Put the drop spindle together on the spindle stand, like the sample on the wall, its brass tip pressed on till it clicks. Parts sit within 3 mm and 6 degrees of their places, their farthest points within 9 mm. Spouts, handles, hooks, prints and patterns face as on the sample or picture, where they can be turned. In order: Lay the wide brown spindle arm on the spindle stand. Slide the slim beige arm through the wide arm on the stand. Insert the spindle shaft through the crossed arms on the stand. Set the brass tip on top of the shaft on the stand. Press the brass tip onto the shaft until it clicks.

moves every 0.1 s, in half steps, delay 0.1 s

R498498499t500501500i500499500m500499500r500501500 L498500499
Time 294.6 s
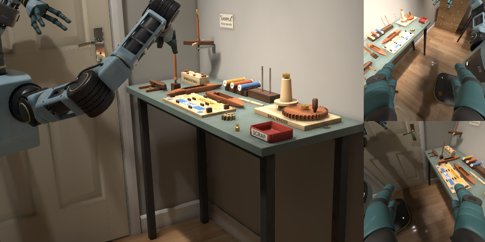C516 R476550638479554581597506521112t519434631i519566631m481566631r481434631e440567556 L376540734565564459447499415112t519566631i519434631m481434631r481566631e294566753

Rt500512500i500488500m500488500r500512500 L510506497496502500500
L525516495489506502500
Rt500511500i500489500m500489500r500511500 L546528491479510505500
R498500499t500511499i500490499m500490499r500510499 L564540488472512507500
Rt500511500i500490500m500490500r500510500 L580554485463514508500
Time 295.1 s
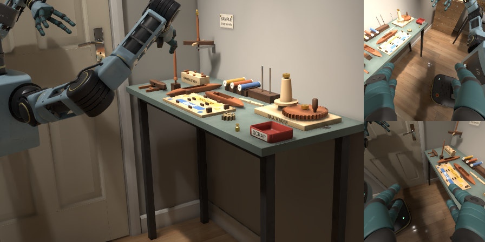C516 R476550638479554581597506521090t519447631i519554632m481554632r481446632e440566556 L381543732562562451444491418112t519566631i519434631m481434631r481566631e296567754

Rt500511500i500489500m500489500r500511500 L592568481454516509500
R495510502t500512500i500489500m500489500r500511500 L598578478446516508500
R492526510500502500500t500512500i500489500m500489500r500511500 L600586477440514508500
R489548519500506500500t500505500i500489500m500489500r500511500 L596592476435510510500e551560512
R483564528500508500500t500505500i500496500m500496500r500504500 L592596476432506511500e548566509
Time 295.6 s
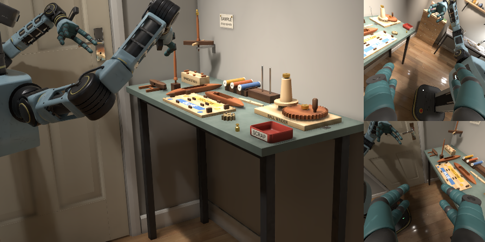C516 R475553639479554581598506521057t519465631i519538631m481538631r481462631e440568555 L401558728551542425437460434112t519566631i519434631m481434631r481566631e307574757

R480582535499510497500i500495500m500495500r500505500 L585600478429502512500e547574507
R475596544499512497500t500505499i500494499m500494499r500506499 L579602482427498512500e543586499
R473606550499512497500t500513497i500480496m500480496r500520496 L571608486425494513500e538594495
R472610553501514498500t500499500i500499500m500499500r500501500 L565608490426490515500e528594489
R469612555499514497500t500496501 L557614491427488518500e521598482
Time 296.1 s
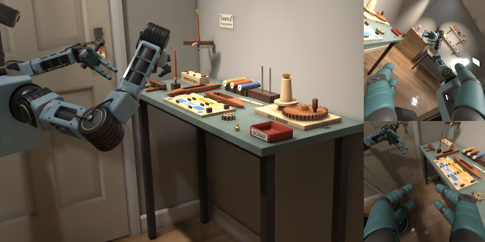C516 R472572648487555582599505513033t519475630i519524630m481524630r481476630e444590556 L419579724548503412442427465112t519566631i519434631m481434631r481566631e318590758

R468612557499514497500 L549616495429484519500e515600476
R468610558499514497500 L541622498430482521500e507600470
R467608560498516499500 L534626500432480522500e501598464
R466608562498516499500 L525630501433478524500e494596459
R466606564499518497500 L517632500435476525500e487592455
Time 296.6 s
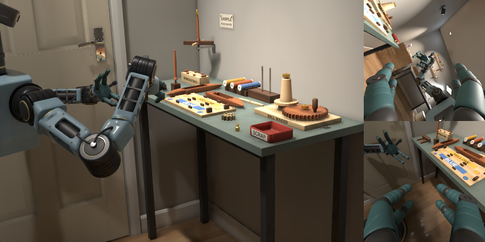C516 R466596660497556583600504501047t519468631i519531631m481531631r481469631e440609559 L429603723560468427456410503112t519566631i519434631m481434631r481566631e321611753

R464606568499518497500 L509634499439476526500e482586451
R463602572499518497500e499502502 L503634497443476528500e479580447
R462600573499520497500e514498514 L496634494447476527500e473574445
R461598575499520497500e519518535 L488634491449476528500e470568442
R460594579499522497500e516556561 L479634488451476529500e466562441
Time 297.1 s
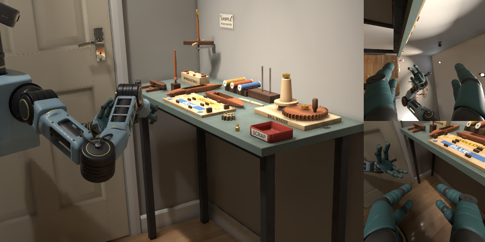C516 R459619676509557582599503487047t519468631i519531631m481531631r481469631e439612559 L432632724578455457470412536112t519566631i519434631m481434631r481566631e317629743

R456588584499522497500e502592586 L473632486453476529500e465556440
R455580588499522497500 L466630481455478530500e465550440
R457570588499522497500 L463628478457478529500e463546439
R461552577499520497500 L457626473457478529500e463540439
R470536559497516497500 L452624469459478530500
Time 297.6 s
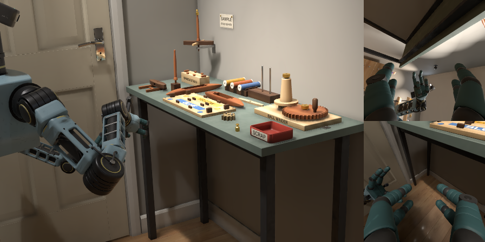C516 R450636694523557579596501472047t519468631i519531631m481531631r481469631e439629576 L426660721592463486479424561112t519566631i519434631m481434631r481566631e310641730

R480522537 L447620465461480530500
R491512518498506499500 L443616464464480529500
L438612460465480530500
L435610457465480530500
L431606451467482531500e461512443
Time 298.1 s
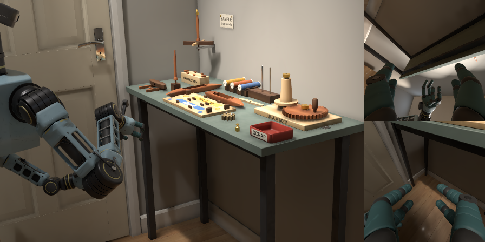C516 R447640700528557577594500466047t519468631i519531631m481531631r481469631e435637587 L414686714598483508483439578112t519566631i519434631m481434631r481566631e302647717

L428600448468482529500e463508446
L430590448471484528500
L434578452474486524500
L441566457477488521500
L448554462480490518500
